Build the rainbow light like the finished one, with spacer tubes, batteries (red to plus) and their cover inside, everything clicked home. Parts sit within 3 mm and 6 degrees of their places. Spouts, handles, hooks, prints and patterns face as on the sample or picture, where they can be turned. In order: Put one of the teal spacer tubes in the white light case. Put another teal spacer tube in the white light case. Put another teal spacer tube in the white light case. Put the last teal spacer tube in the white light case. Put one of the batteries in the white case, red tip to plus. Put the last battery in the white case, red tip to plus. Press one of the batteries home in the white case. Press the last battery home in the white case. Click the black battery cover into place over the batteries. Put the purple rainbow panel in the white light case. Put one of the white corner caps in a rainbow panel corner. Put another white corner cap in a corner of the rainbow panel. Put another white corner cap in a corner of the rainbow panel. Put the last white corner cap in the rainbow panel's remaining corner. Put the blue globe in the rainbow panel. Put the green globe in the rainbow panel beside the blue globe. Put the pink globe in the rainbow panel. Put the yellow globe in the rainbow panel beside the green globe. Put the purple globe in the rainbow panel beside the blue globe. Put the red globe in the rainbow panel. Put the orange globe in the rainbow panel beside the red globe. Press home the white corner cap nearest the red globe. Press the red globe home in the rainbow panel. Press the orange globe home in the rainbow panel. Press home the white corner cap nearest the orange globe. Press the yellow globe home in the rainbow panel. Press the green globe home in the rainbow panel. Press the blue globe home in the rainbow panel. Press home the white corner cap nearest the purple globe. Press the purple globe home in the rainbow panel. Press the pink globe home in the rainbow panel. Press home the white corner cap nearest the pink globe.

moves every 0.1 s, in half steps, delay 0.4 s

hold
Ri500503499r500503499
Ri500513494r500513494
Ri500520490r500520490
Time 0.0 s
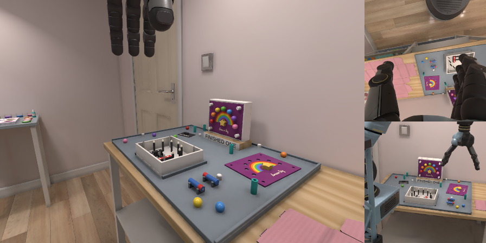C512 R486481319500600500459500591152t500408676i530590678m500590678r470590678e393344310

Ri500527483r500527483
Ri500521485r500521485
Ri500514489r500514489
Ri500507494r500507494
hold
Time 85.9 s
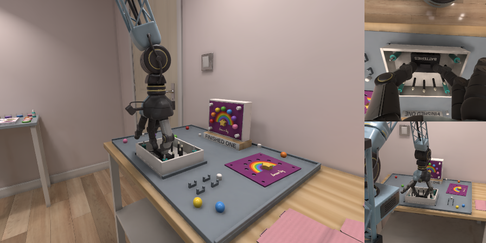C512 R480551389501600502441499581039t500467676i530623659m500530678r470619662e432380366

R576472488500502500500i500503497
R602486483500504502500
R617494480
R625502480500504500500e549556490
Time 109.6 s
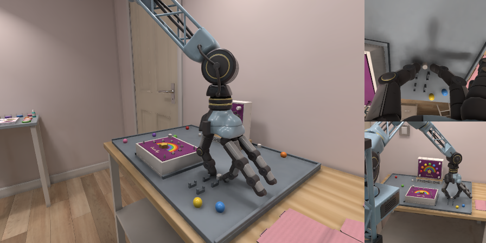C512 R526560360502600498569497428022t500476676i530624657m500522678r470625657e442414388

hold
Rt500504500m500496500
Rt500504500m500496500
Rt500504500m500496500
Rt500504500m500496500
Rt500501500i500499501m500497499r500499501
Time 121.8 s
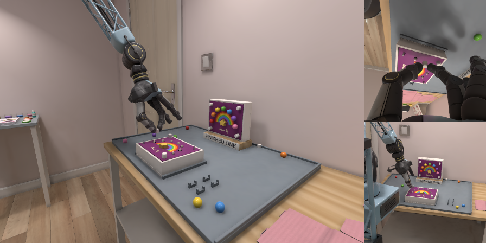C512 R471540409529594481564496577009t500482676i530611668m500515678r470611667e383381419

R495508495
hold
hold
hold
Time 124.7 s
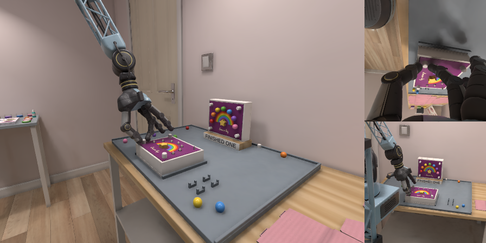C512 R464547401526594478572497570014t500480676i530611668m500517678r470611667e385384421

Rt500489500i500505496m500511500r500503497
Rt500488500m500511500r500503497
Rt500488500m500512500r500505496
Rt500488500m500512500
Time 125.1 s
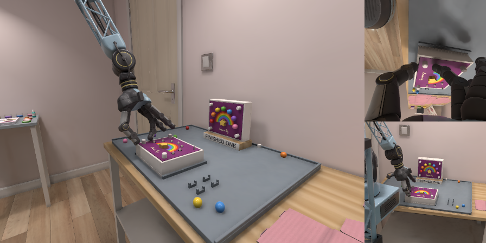C512 R464547401526594478572497570040t500467676i530621659m500530678r470620661e385384421

Rt500488500m500512500
Rt500487500m500511500
Rt500487500m500511500r500503497
Rt500487500m500511500
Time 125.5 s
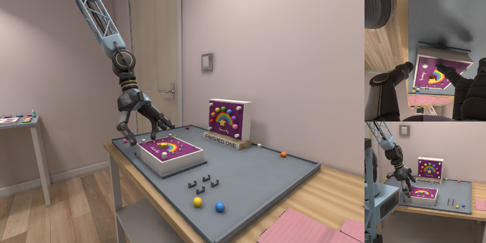C512 R464547401526594478572497570067t500454676i530624657m500544678r470622660e385384421

Rt500488500m500512500
Rt500488500m500512500
Rt500488499m500512499
Rt500486499m500511499
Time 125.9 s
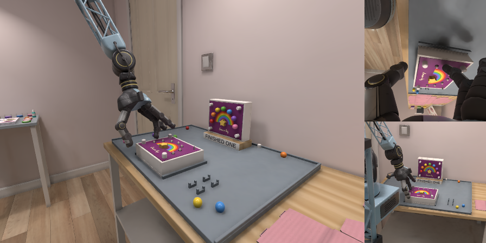C512 R464547401526594478572497570095t500440676i530624657m500558678r470623659e385384421

Rt500488500m500511500
Rt500489500m500511500
Rt500489500m500511500
Rt500490500m500510500
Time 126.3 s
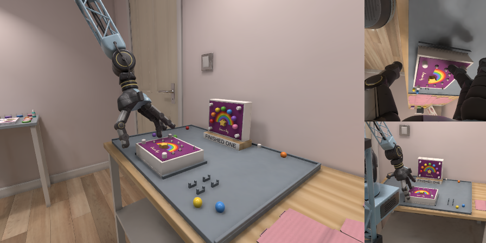C512 R464547401526594478572497570123t500426676i530624657m500573678r470622659e385384421

hold
Rt500496500
hold
R500496500
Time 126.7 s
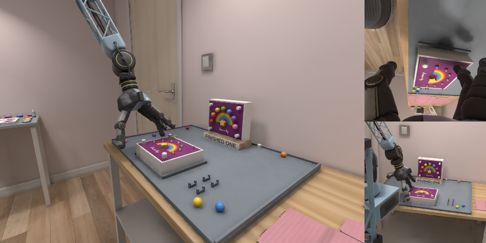C512 R464547401526594478572497570149t500413676i530624657m500586678r470622659e385384421

R500488500
R508480493
R522478484
R545482473502506500500e530496482
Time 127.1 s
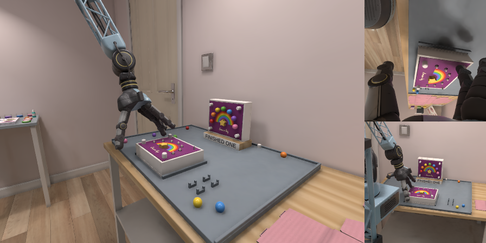C512 R464547401526594478572497570152t500407676i530624657m500590678r470622659e385384421

R571490464505516505500e559504472
R593494459509528508500e581516466
R610498456512536509500e598524456
R620498458516544510500e608530448
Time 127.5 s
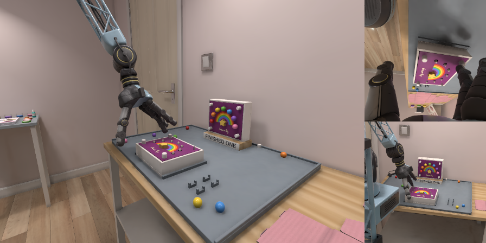C512 R466544400526594478572497570152t500407676i530624657m500590678r470622659e385382419

R625498462520550511500e611536440
R628500464523554509500
R629502471525554507500
R630502475525556506500
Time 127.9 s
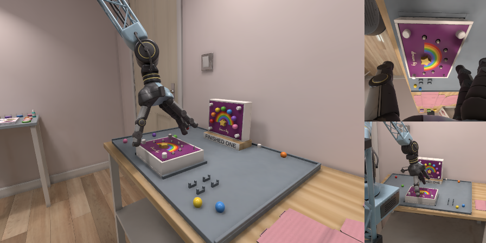C512 R488542391514597480587497549152t500407676i530624657m500590678r470622659e405387410

R629502479526558502500
R629504483527558498500
R630504487528560496500e575562436
R631506491528560494500e568566439
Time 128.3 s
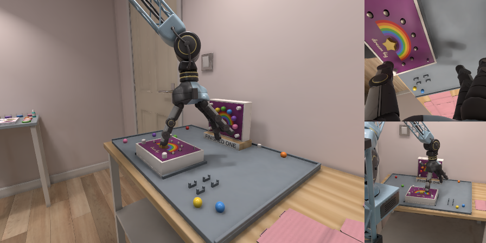C512 R515542385503600492599498512152t500407676i530624657m500590678r470622659e427397397

R629510499529560490500e559566445
R628510505528562486500
R626510513526562483500
R624512523523562480500
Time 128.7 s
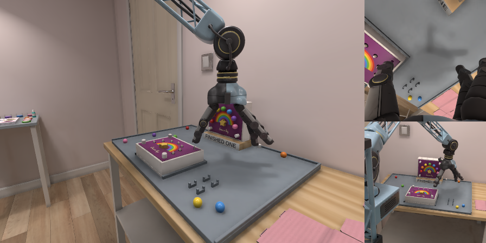C512 R541543382503600509595499470152t500407676i530624657m500590678r470622659e443411385

R620516532521562478500
R608518542519558478500
R591520552515552477500
R565522559511540480500e492560537
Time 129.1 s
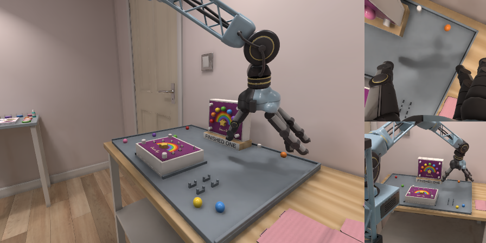C512 R567545385519596521574500433152t500407676i530624657m500590678r470622659e452426377

R534520561505528485500
R512516548504516491500
R501510533
R497506516501502496500
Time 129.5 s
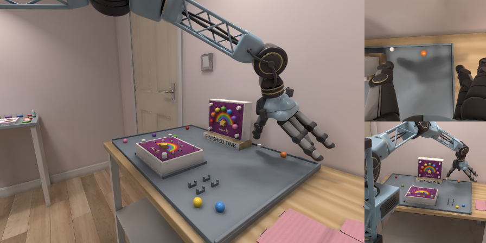C512 R586549393538590520546501411152t500407676i530624657m500590678r470622659e454440379

hold
hold
hold
hold
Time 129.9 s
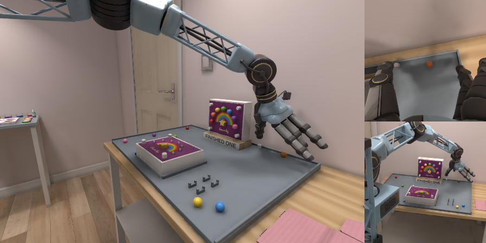C512 R588552400542589519539501408152t500407676i530624657m500590678r470622659e453444383

R500500502
hold
hold
hold
R500504508498500500500
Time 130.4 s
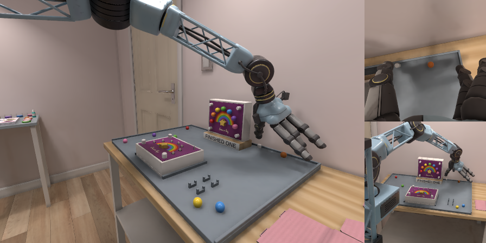C512 R588552401543588519539500408152t500407676i530624657m500590678r470622659e452444384

R502508517
R502514521
R501516513
R501520506
R502522502
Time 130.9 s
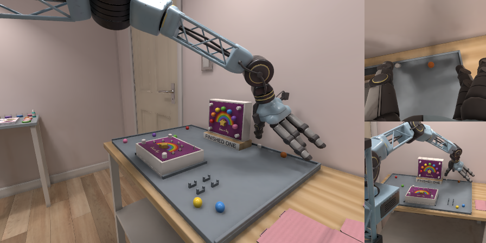C512 R588552402543588518539500408152t500407676i530624657m500590678r470622659e452445385

R500518500
R498510498
R499504496
R500502492
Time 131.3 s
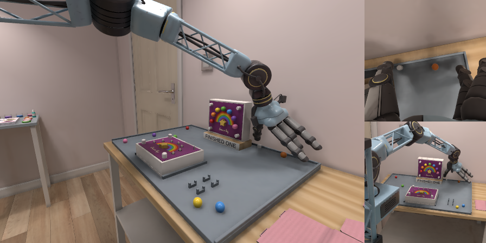C512 R588556404543588518539499408152t500407676i530624657m500590678r470622659e452449385

R501502486
R500500482
R499498475
R500498473
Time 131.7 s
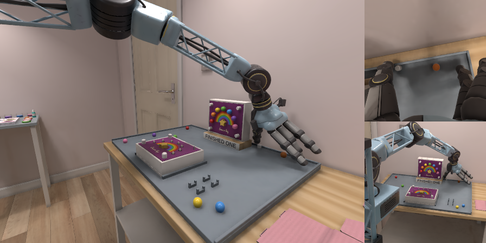C512 R588558404543588518539499408152t500407676i530624657m500590678r470622659e453450384

R499498469
R499500467
R499500467
R498500471
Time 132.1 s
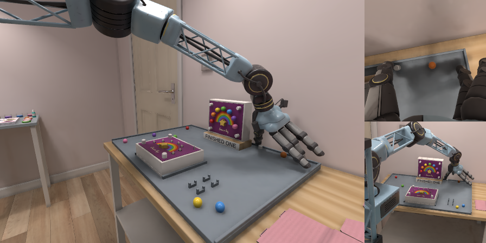C512 R588558400543588518539499408152t500407676i530624657m500590678r470622659e453448382

R497500475
R499498477
R500500482
R501500488
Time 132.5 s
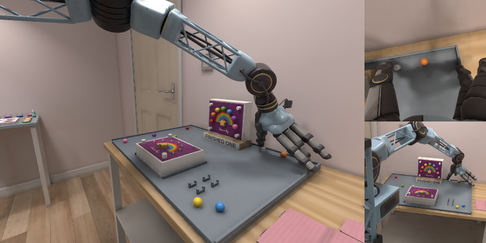C512 R588558394543588518539500408152t500407676i530624657m500590678r470622659e454446380

hold
hold
hold
R498496500t500503500m500496500r500502498
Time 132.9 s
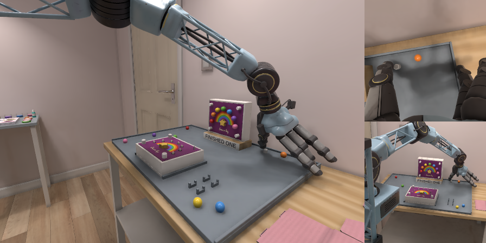C512 R588558389543588518539500408152t500407676i530624657m500590678r470622659e455444378

R498490502t500507500m500493500
R499484504498498500500t500509500m500491500
R499482504498496500500t500510499m500490499
R499484504500496502500t500509499m500490499
R497486503500496502500t500508500m500490500
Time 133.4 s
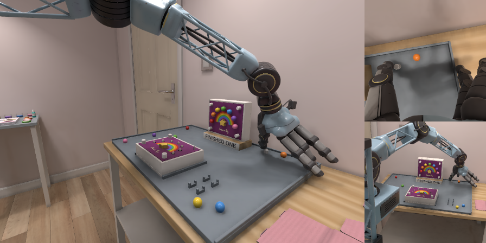C512 R587558389543588518539500408152t500408676i530624657m500589678r470622659e455444378

R499492504500496502500t500507500m500490500
R499496506500496500500t500507500m500489501
R499500504500496500500t500507499m500489500
R497500503500496502500t500507499m500489500
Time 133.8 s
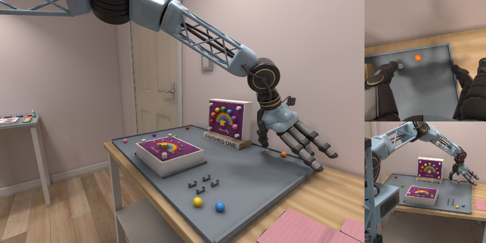C512 R587554390542589518541499409129t500422676i530624657m500574678r470621660e455441378

R497500505500494502500t500508500m500489500
R496500507500494502500t500508500m500489500
R496500507498494502500t500509500m500489500
R496500507498494502500t500509500m500488500
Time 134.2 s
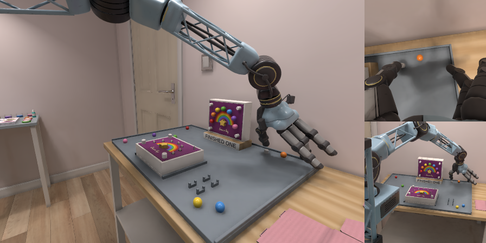C512 R587554391542589519544499410108t500430676i530624657m500561678r470621660e455441378

R496500507500494502500t500509500m500488500
R499498506500494502500t500509500m500488500e498506502
R498498508500492502500t500509500m500488500
R496500509498492502500t500510500m500489500
